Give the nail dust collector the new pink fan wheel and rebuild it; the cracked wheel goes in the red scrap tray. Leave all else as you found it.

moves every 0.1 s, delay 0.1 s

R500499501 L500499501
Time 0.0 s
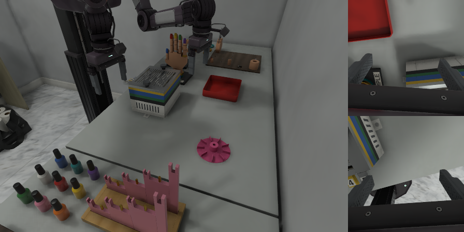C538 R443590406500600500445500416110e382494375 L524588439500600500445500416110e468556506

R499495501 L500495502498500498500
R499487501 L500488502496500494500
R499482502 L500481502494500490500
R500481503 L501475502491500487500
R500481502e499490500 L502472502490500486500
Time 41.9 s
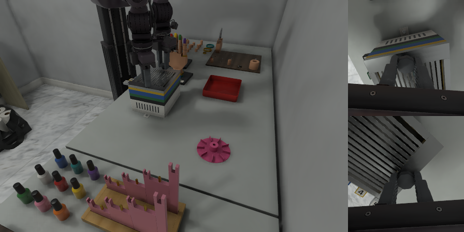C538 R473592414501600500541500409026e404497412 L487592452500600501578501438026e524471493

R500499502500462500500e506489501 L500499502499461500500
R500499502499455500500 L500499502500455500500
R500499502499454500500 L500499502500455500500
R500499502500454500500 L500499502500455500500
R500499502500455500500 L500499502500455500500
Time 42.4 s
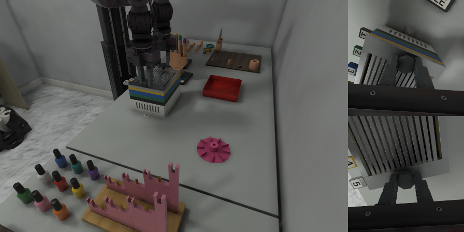C538 R473592414500600501594500466026e405491413 L487592452499600500599501513026e530478495

R499499502499455500500 L500499502500454499500
R499499502499455500500e507488503 L500499502501454500500
R499499502500454500500 L500499502500455500500e503511501
R499499502500453500500 L500499502500454499500
R499499502500451500500 L500499502501451499500
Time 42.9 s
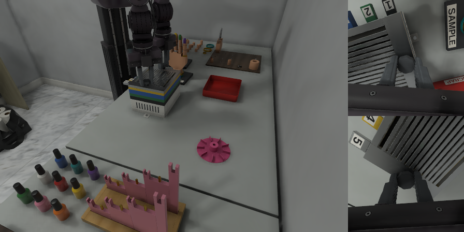C538 R473592414500600500587500550026e408485414 L487592452499600500554500584026e534485497

R499499502500448500500 L500499502501447500500
R499499502500446500500e505495502 L500498501501446500500
R499498502500445500500 L500498501501445500500
R499498502500445500500e502499501 L500498501501445500500e503512500
R499498502500445500500e500504499 L500498501501445500500
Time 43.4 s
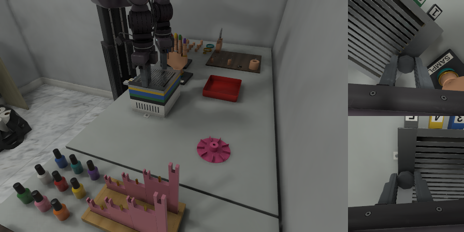C538 R473592415500600500503500600026e410481415 L487592452500600500456500590026e537494499

R499498502500446500500 L500498501501446500500e501505500
R499498501500445500500e501501500 L500498501501445500500e499502499
R499498501500445500500e499504499 L500497501501445500500e498498499
R499498501500449499500e499504499 L500497501500449500500e499498499
R499498501500468499500 L500497501500468500500
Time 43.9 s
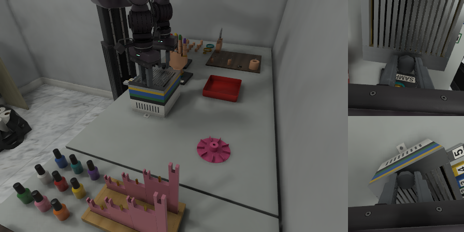C538 R473592415500600500417500555026e409482415 L487592452500600500401500511026e537495499

hold
hold
L499500501500500500500
hold
hold
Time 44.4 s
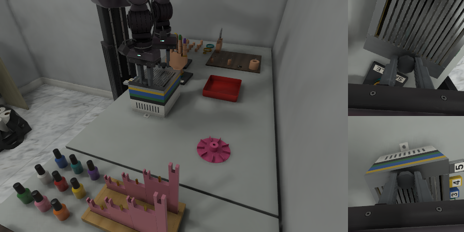C538 R473592415501600501412500547026e409481415 L487592452500600500400500500026e537495499

R499488501 L500489502e499487500
R499479501499501500500 L501480501e498476500
R496480499500506500500 L504481499e500480502
R491487496500513501500 L509487497500501500500
R485494491500524500500 L519494491500503500500
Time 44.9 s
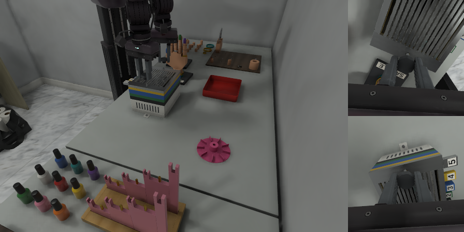C538 R471585414500600500417500556026e405478415 L489585451500600500400500501026e537487500

R480499486500533500500 L529499485500504500500
R475501484500540500500 L539501480500504500500
R472501483500544501500 L545500477500504500500
R472501483500545500500 L547501476499505500500e499496500
R472501483500545500500 L547502476499506500500e496498496
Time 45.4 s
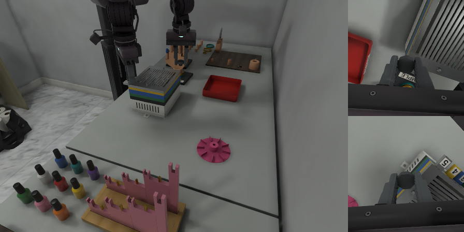C538 R458585404500600500478500597026e391483413 L511585440499600500400499510026e539486502

R472502483500545500500 L546508477499506499500e494508492
R474505484499545501500 L542517479500506499500e492518488
R478513487500545501500 L533532485500505499500e489524485
R482520489500545500500 L522543490499505500500
R486531492500545500500 L511550495499505500500
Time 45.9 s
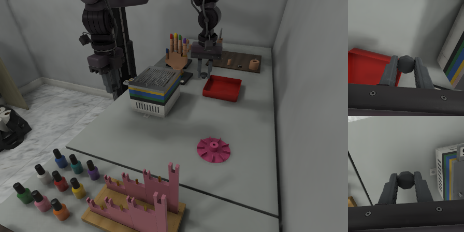C538 R445591396500600501560500580026e380489413 L531598429500600500402500520026e535495496

R491539495499545500500 L503552500499504499500
R495546499499543500500 L499549502500504499500
R499548501499540500500 L499542502500503500500
R500546502499535500500e516527500 L499530502499502500500
R501540502499529500500 L499518503499501500516
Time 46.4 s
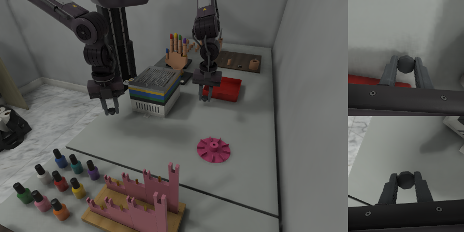C538 R442616394499600500599501515026e383504412 L531622428500600500404500527026e527511492

R500527502500517499500 L500507503
R500515501500506499516
R500506501 L499500502
hold
hold
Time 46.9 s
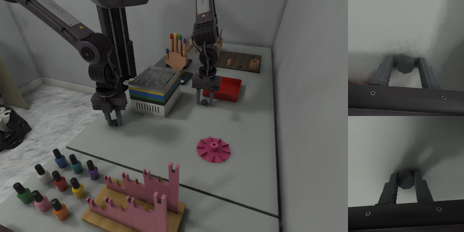C538 R442625394500600500600500499037e385510413 L531625428500600500404500527042e526513492

R500499501
hold
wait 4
L501498503
hold
hold
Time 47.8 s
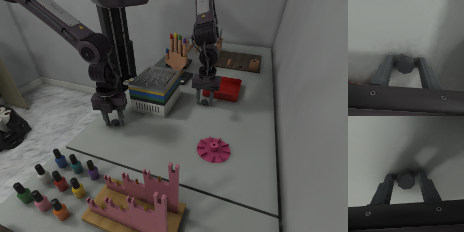C538 R442625394500600500600500500042e385510413 L532625429500600500404500527042e527513492

hold
R500486501 L500488503
R500472501 L500478503
R500460502 L500474502
R500453502500501500500 L499477502
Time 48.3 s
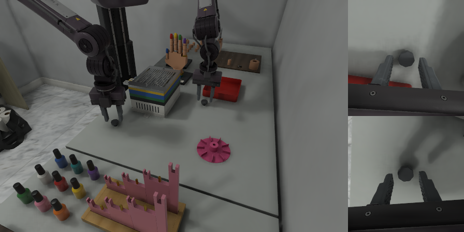C538 R442614394500600500600500500042e381505412 L532617429500600500404500527042e530508494

R501449502500502500500e492478499 L500486502
R501449504500505501490e494478500 L500495502
R503454510500516501500e495482500
R506461516500528500500e499484501
R507477522501537500500e504487500
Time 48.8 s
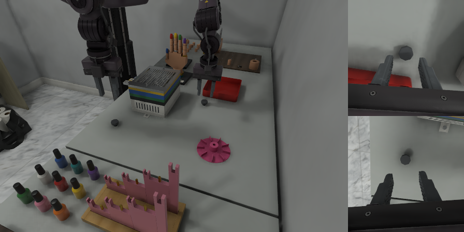C538 R443589398500600499597499475042e376494413 L532614429500600500404500527042e531506494

R508490524501542500500e510490499
R508497525500544500500e509496498
R509499525500544500500e509503498
R508500525500544500500e509506498
R508500525501544500500e510501498
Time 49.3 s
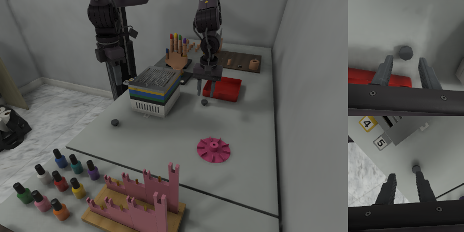C538 R448587410500600500548500413032e378492413 L532614429500600500404500527042e531506494

R509499524500544500500e513498498
R508499524500544500500e512501498
R507500522500539500500e510503498
R506502518500533500500e514497499
R503512513500522500500e512501499
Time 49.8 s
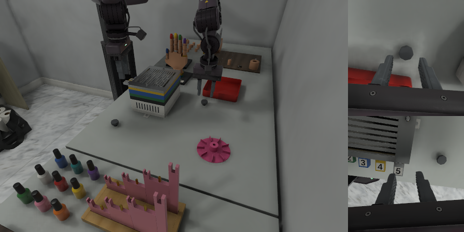C538 R452587422500600500476500403032e384491412 L532614429500600500404500527042e531506494

R502520507500512500500e510509499
R501521503e508512499
R500516501500501500468e505509499
R499508501e504505500
R499503502e501501499
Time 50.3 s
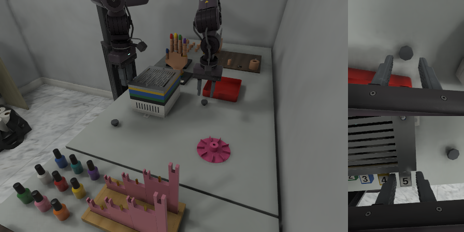C538 R452596423500600500465500406032e387495411 L532614429500600500404500527042e531506494

hold
hold
hold
hold
hold
R500487501
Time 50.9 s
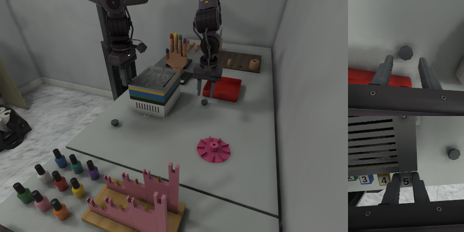C538 R452596423500600500465500406019e387495411 L532614429500600500404500527042e531505494

R500475501
R500473500
R500477498
R499484491
R498492481
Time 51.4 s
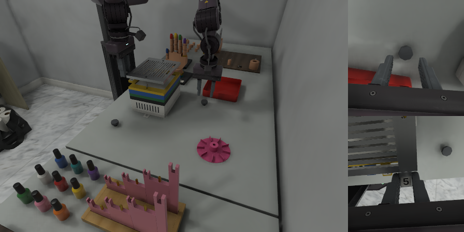C538 R452585421499600499465499406019e384490412 L532614429500600500404500527042e531505494

R497497467501499499500
R496500455e497497501
R495500449500499499500
R495499447499498499500
R495499447
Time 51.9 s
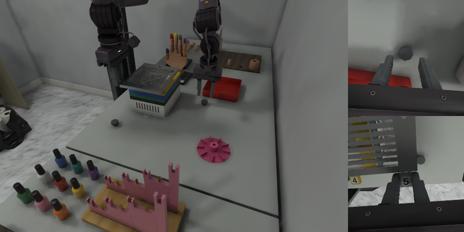C538 R450585396500600501468501405019e382489412 L532614429500600500404500527042e531506494

R495500447499499500500
R496500447499498500500
R496503448e529502499
R496516456
R497528467499499499500
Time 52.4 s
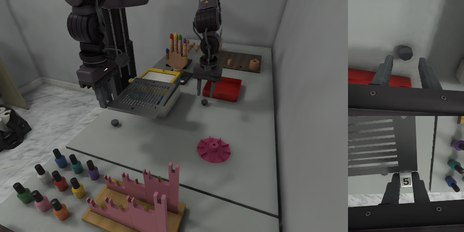C538 R448589368500600501470500405019e393491411 L532614429500600500404500527042e532506494

R498540484
R499547496
R499549502
R500547504
R500540504
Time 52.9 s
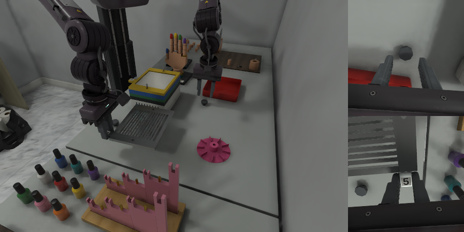C538 R447614363500600500471500404019e403507413 L532614429500600500404500527042e532506494

R500530503
R500515502
R500503503
hold
hold
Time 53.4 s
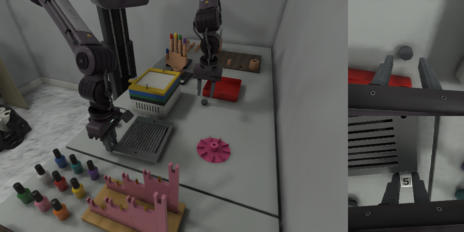C538 R447623363500600500471500404019e407513415 L532614429500600500404500527042e532506494

hold
hold
hold
R500497503
hold
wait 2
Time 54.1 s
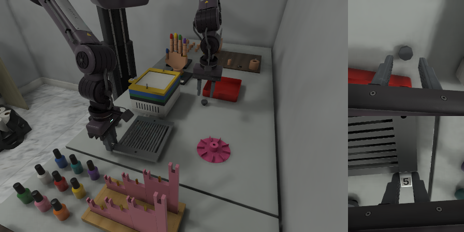C538 R447622363500600500471500404019e407513414 L532614429500600500404500527042e532506494

R498501503
R498504503
R498506503
R498505503500500500513
hold
R500499503500500500500
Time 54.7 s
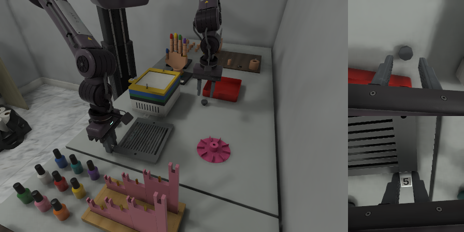C538 R446625363500600500471500404019e407515415 L532614429500600500404500527042e532506494

hold
hold
hold
R499496503
R499484503
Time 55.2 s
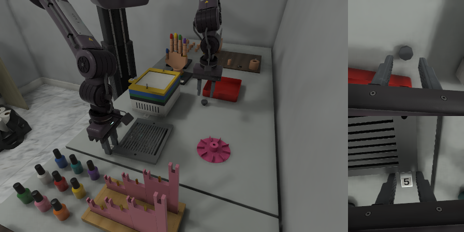C538 R447625363500600500471500404032e407515415 L532614429500600500404500527042e532506494

R499470502e494479495
R499456502
R499448503
R500445507
R501447514
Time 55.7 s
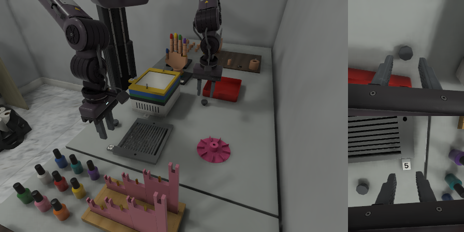C538 R446602364500600500471500404032e397499412 L532614429500600500404500527042e531506494

R504459529
R506473544501501500500e480483500
R507486553501502500500
R507495555
R507499556500501500500
